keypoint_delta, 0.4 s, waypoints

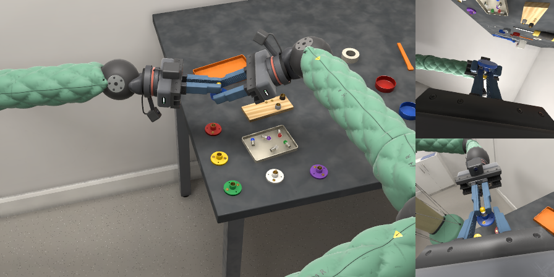R 25 863 943, -89 46 3, 3 0 100, 38. L 15 848 943, 100 5 -4, 4 0 100, 9. Camera 1019, 0 73 68, 100 0 0

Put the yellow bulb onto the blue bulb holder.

R500499499500501541498500465 L500501500500499507499499493
